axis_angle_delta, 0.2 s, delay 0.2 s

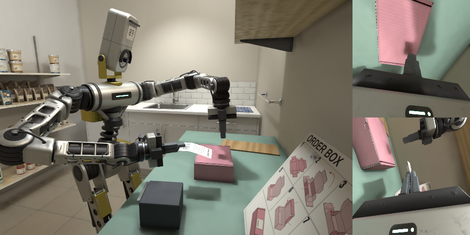R 495 -70 159, 67 74 4, 1 -6 100, 0. L 570 134 163, 8 4 -100, 91 40 9, 0. Base. Camera 866 -643 405, -55 81 -20, 82 57 0

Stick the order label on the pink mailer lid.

right position: 1.1 10.4 -3.4; rotation: -0.91 0.40 0.10 3.8; gripper: 0.0
left position: 0.0 0.0 0.0
base: 0.0 0.0 0.0
